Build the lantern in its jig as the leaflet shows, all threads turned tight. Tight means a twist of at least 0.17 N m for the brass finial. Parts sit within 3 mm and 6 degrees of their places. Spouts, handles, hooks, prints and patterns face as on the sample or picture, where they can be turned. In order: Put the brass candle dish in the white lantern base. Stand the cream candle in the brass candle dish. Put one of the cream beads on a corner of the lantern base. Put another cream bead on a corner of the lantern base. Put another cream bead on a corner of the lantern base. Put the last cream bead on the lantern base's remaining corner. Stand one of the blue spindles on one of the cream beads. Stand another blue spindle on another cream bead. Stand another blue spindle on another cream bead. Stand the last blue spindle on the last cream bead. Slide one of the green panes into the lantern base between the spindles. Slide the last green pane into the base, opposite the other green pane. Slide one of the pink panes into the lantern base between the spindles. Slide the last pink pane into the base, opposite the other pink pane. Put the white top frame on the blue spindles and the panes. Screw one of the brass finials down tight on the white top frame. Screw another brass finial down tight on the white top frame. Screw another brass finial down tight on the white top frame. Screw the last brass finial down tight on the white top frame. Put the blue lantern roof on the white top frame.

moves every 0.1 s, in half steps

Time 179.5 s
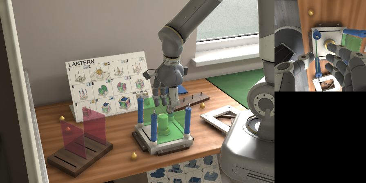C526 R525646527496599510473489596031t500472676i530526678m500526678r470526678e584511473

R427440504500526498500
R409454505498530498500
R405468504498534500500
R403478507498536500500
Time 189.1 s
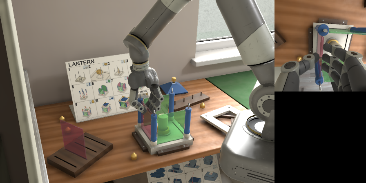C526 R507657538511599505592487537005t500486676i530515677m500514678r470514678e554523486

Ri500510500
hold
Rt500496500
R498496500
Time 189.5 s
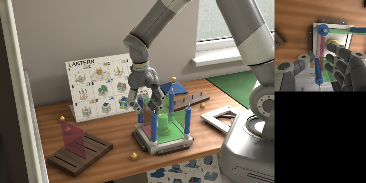C526 R507657538511599505592487537029t500473676i530525677m500525678r470525678e554523486

R500486500r500501500
R498472498
R491450496500498498500
R475436489500494498500
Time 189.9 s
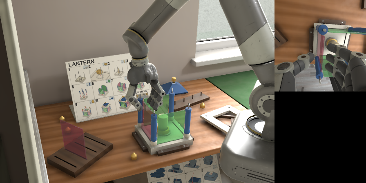C526 R506651538512599505592487538030t500472676i530526677m500526678r470526678e557521484

R448438475500488500500
R426446467500482500500
R413460460500478498500
R408470457500478498500e469514500
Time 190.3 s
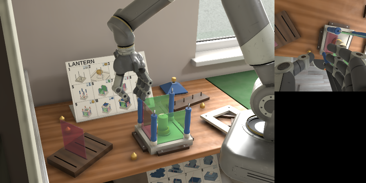C526 R491639531511599507586487549030t500472676i530526677m500526678r470526678e556520481

R408478457500478500500
R408484459500478500500
R406490457500476500500
R404496456500476500500
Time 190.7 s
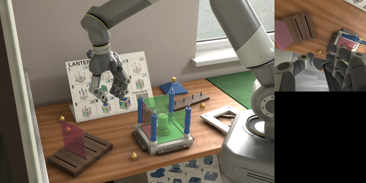C526 R474635523511599509578486561030t500472676i530526677m500526678r470526678e546526481

R406502455500476500500
R406510457500476502500
R408522457500478502500
R415534460500480502500
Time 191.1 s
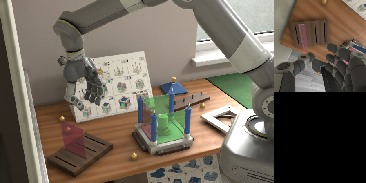C526 R453636513510599511566486574030t500472676i530526677m500526678r470526678e533535479

R428546467500482502500
R449552477500486502500
R473546489
R491532498500498502500
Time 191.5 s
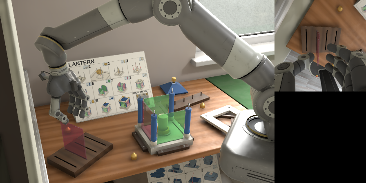C526 R439646506509599512556485581030t500472676i530526677m500526678r470526678e523545478

R498514500
hold
hold
R502500500t500501500m500499500
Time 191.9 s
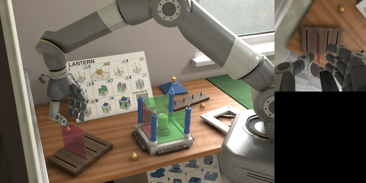C526 R438649506508599512556486581030t500472676i530526677m500526678r470526678e523545478

R502506502t500505500i500496500m500495500r500496500
R503514504
R503526504t500505500m500495500r500496500
R503534504t500505500i500496500m500495500r500496500
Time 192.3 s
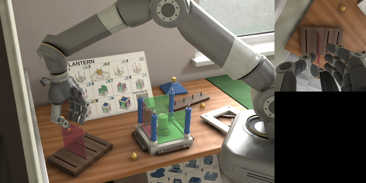C526 R438652507508599512556486582022t500476676i530522677m500521678r470523678e522546479

R501530504t500505500m500495500r500496500
R500520502t500505500i500496500m500495500r500496500
R500510500t500505500i500496500m500495500r500496500
Rt500505500m500495500r500496500
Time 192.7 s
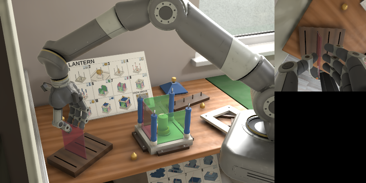C526 R439657507508599512556486581009t500482676i530518678m500515678r470518678e521548479

Rt500505500i500496500m500495500r500496500
Rt500505500i500496501m500495500r500496500
Rt500505500m500495500r500496500
Rt500505500i500496500m500495500r500496500
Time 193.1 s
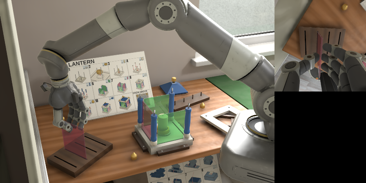C526 R438657507508599512556486581001t500487676i530514678m500511679r470513678e521548479

Rt500499500i500494500m500500499r500496500
Rm500500499r500495500
Ri500495500r500495500
Rt500506498i500499499m500496499r500499499
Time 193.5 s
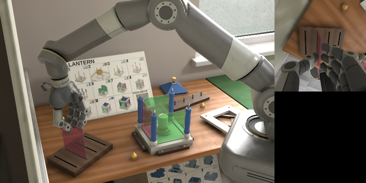C526 R438657507508599512556486581003t500485676i530509679m500511678r470509678e521548479

Rt500514495i500497498m500493498r500497498
Rt500521490i500494496m500490496r500494496
R500498500t500520490i500491496m500489496r500492496
R500488500t500519491
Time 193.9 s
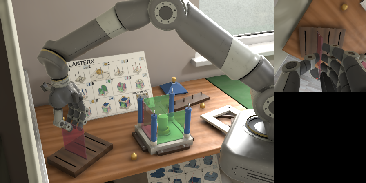C526 R438657507508599512556486581000t500488675i530510678m500510678r470510677e521548479

R500474500
R500458500m500489495
R504446501
R520432508498504498500
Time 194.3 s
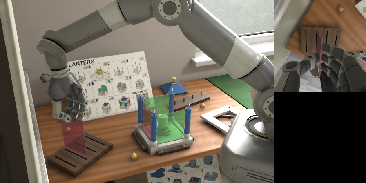C526 R439647507508599512556486581000t500488675i530510678m500510678r470510677e523545478

R538422517498508498500
R558422525500510500500e556446507
R571428531500510500500
R578438534498512500500
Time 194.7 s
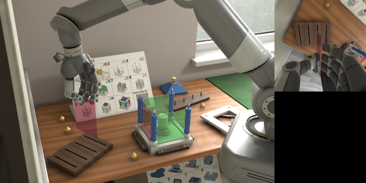C526 R452631513508599511562487577000t500488675i530510678m500510678r470510677e535533479

R580444535498514498500
R585448536500514498500
R587450538500514498500
R589456538500516500500
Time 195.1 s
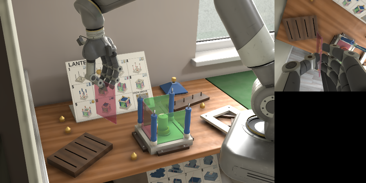C526 R468621520508599509569487571000t500488675i530510678m500510678r470510677e550523479

R589458540500516500500
R589462540498514498500
R592464541498516498500
R592468541500516498500
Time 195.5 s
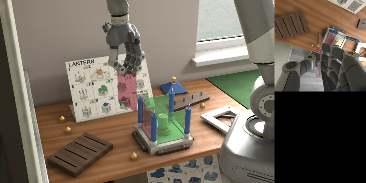C526 R491612530509599507578489561000t500488675i530510678m500510678r470510677e565516477

R594470541500516498500
R594472541500516500500
R594476541500516500500
R596482540500514498500
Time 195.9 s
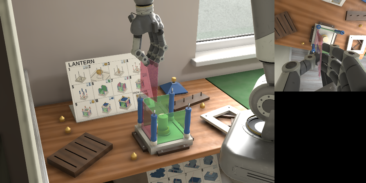C526 R512606538509599506585489551000t500488675i530510678m500510678r470510677e578512474

R596488542500516498500
R596494542500516500500
R596502540500516500500
R591520539500514500500
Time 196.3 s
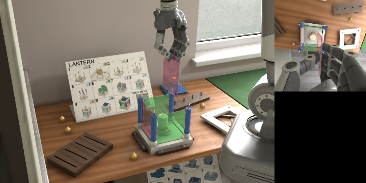C526 R533606547509599505591490541000t500488675i530510678m500510678r470510677e587511472

R578540536500512498500
R545562520500508498500t500518492m500488495
R513578506
R500586500
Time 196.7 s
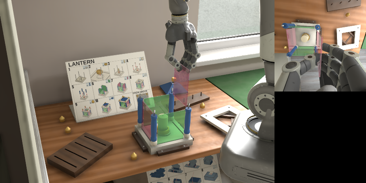C526 R541618551509599504592490537000t500488676i530510678m500510678r470510677e586511474

R498586498
R500584500
R500582500
R500580498
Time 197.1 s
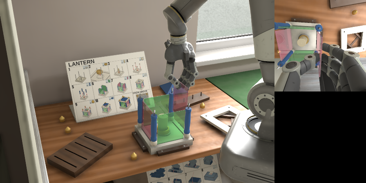C526 R541637551510599504592489537000t500488676i530510678m500510678r470510677e578513480

R500574498
R500552500
R500532498
R500514498
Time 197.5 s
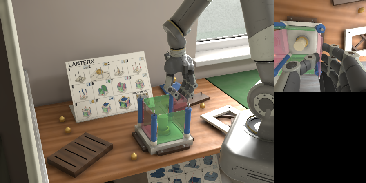C526 R541650551510599504592489537000t500488676i530510678m500510678r470510677e572515485

hold
hold
hold
hold
R500504502
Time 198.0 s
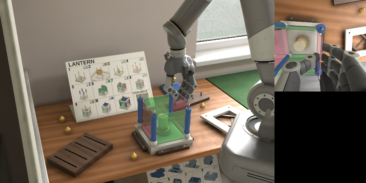C526 R541650551510599504592489537000t500488676i530510678m500510678r470510677e572515485

R503508504500502500500
R503510504
R500510502
R500510500
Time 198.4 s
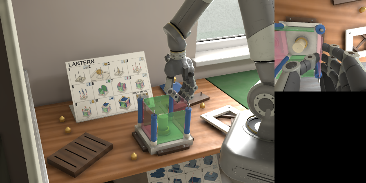C526 R541652552510599504593489536000t500488676i530510678m500510678r470510677e571516486

R500508500
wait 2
Rt500517492m500487494r500492497
hold
R500500500
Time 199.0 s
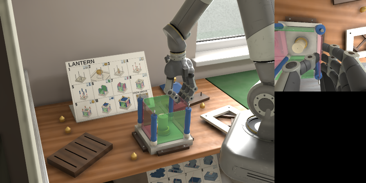C526 R541653552510599504593489536000t500488676i530510678m500510678r470510677e570516487

R500510498
R500518498
R498520498
R498516500502500500500
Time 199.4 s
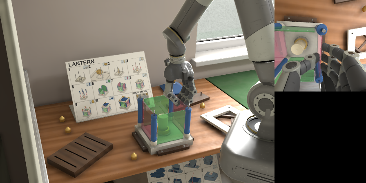C526 R541656551510599504593489536000t500488676i530510678m500510678r470510678e569517488

R500508500
hold
hold
Rt500513494i500494497m500490496r500494498
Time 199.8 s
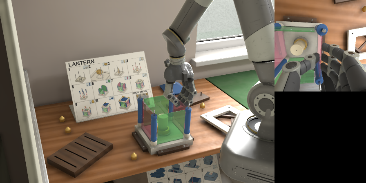C526 R541657551510599505593489536000t500488676i530510678m500510678r470510678e568518488

R500498500t500504498i500498499m500497499r500498499
R500500500t500499500i500501500m500501500r500501500
Rt500498500i500502500m500502500r500502500
Rt500497500i500503500m500503500r500503500
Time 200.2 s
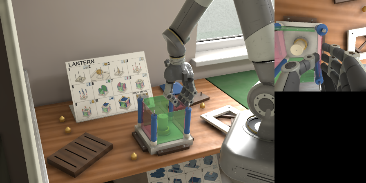C526 R541657551510599505593489536002t500486676i530512678m500512678r470512678e568518488

Rt500496500i500504500m500504500r500504500
Rt500487500i500512500m500512500r500512500
Rt500487500i500513500m500513500r500512500
Ri500510500r500510500
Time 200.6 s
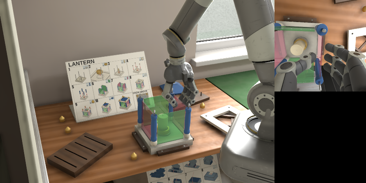C526 R541657551510599505593489536024t500475676i530523678m500522678r470522678e568518488

hold
Rt500499500i500501500m500501500r500501500
R500492500t500492500i500508500m500508500r500508500
R500480500t500484500i500516500m500516500r500516500
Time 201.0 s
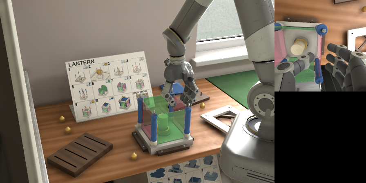C526 R541656551510599505593489536035t500470676i530528678m500528678r470528678e568517488

R504460501500492500500t500483500i500517500m500517500r500517500
R511438502498478500500
R519422504498462500500r500506500
R526420507498446500500
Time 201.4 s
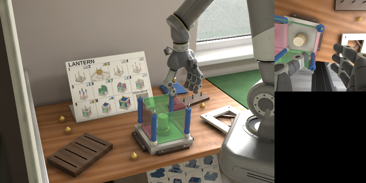C526 R544642552508599507583490555064t500456676i530543678m500543678r470543678e577514482

R530430508498438500500
R530446508498436500500
R530460508498434500500
R530472508498434500500
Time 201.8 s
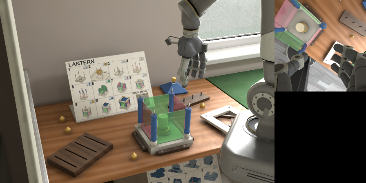C526 R550631554504600508552491585065t500455676i530543678m500543678r470543678e588511474

R530482508498434500500
R530492508498434500500
R531500510500436500500
R531508510500436500500
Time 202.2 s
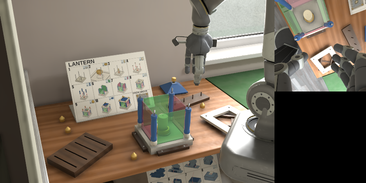C526 R557629556499600509499491600065t500455676i530543678m500543678r470543678e592510472

R530514508498434498500
R532518508498434498500
R531524510498434498500
R530530508500436500500
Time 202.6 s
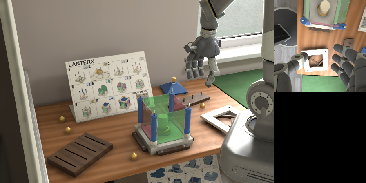C526 R564634558496600506451493587065t500455676i530543678m500543678r470543678e591511474

R530536508500436500500
R530538508500434498500
R529542511500434498500
R531548510500434498500
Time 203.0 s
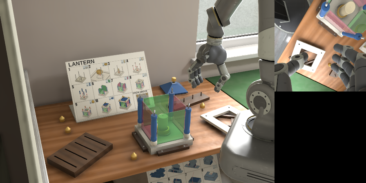C526 R570643560494600503415494552065t500455676i530543678m500543678r470543678e588512481

R530552508500434498500
R530556508500434498500
R530560508500434500500
R528564509502434500500
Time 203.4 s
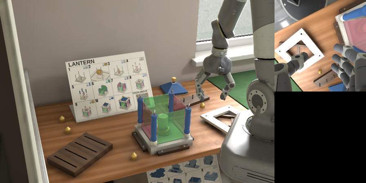C526 R576654562495600500401495511065t500455676i530543678m500543678r470543678e584515492

R530570508502436498500
R530576508502436498500
R526580509502438500500
R524578506502446500500
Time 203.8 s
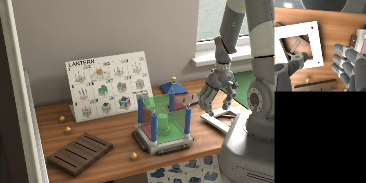C526 R583673564496600498409496459065t500455676i530543678m500543678r470543678e584521507

R517564503502460500500
R509542502502478500500
R504522501
hold
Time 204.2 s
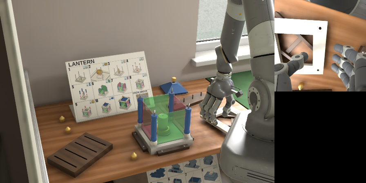C526 R585681564497600498416496446065t500455676i530543678m500543678r470543678e586526516

hold
R500498500500500500500
R500500500
R500502500t500505500i500495500m500495500r500495500
R500508500
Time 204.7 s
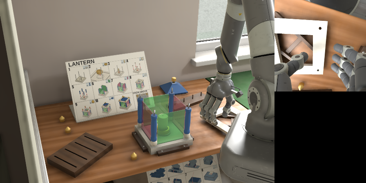C526 R585681564497600498416496446064t500455676i530543678m500543678r470543678e586527516

R502516500t500505500i500495500m500495500r500495500
R502528500t500505500i500495500m500495500r500495500
R502536500t500506500i500495500m500495500r500495500
R502530500i500495500m500495500r500495500
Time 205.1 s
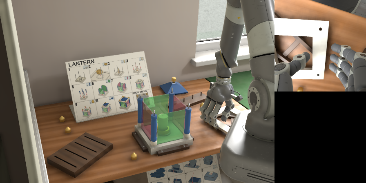C526 R585686564497600498416496446053t500460676i530537678m500537678r470537678e586530521

R500518500502500500500t500506500i500495500m500495500r500495500
R500508500t500506500i500495500m500495500r500495500
Rt500506500i500495500m500495500r500495500
Rt500500499i500495500m500495500r500495500
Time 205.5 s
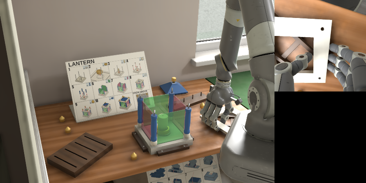C526 R586689564497600499416497446040t500467676i530531678m500531678r470531678e586531523

Rt500498500i500495500m500495500r500495500
Ri500495500m500495500r500495500
Ri500495500m500495500r500495500
Ri500495500m500494500r500495500
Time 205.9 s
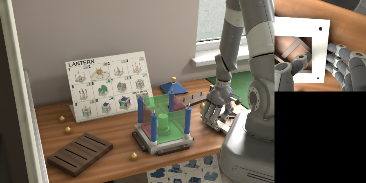C526 R585689564497600499416497446037t500465676i530526678m500526678r470526678e586531523

Rt500502500i500499500m500499500r500500499
Rt500514496i500495498m500495498r500496498
Rt500526491i500490496m500490496r500491496
Rt500531488i500486495m500485495r500486496
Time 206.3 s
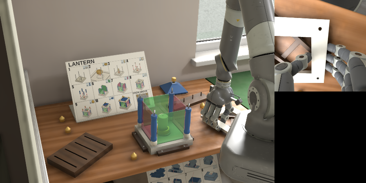C526 R586690564497600499416497446034t500467676i530524678m500524678r470525677e586531523

Rm500485495
R500496500i500485495m500484495r500485496
R500486500
R498472498
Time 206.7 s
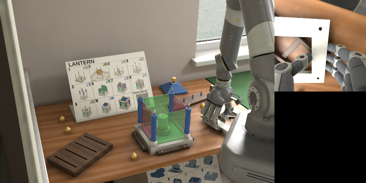C526 R586688564497600498416497446033t500468675i530524678m500524678r470524678e586531522

R491448496
R482426493
R467414488500502498500
R452412485500504498500
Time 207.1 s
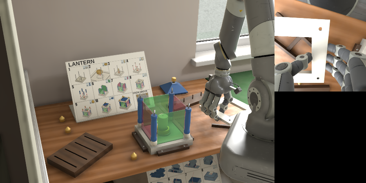C526 R582674563497600499416497446033t500468675i530524678m500524678r470524678e585522509

R442416483500504500500
R437420480498504500500
R433426478498506498500
R426430478500506498500
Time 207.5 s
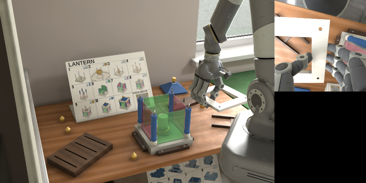C526 R568656558497600499414497449033t500468675i530524678m500524678r470524678e584515493

R424434476500506500500
R422438475
R419442473498506500500
R415446474498506500500
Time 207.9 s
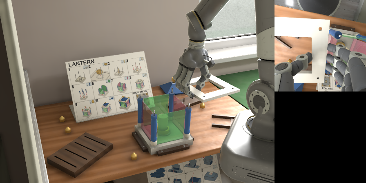C526 R551642553497600499412497453033t500468675i530524678m500524678r470524678e585512482

R413454470500506500500
R409460471500506500500
R404472470500506500500
R404484468500508500500
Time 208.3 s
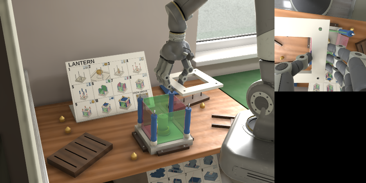C526 R531634546497600499409497458033t500468675i530524678m500524678r470524678e582512479

R404500468500508500500
R408516469500506502500
R420536475500506502500
R439544479
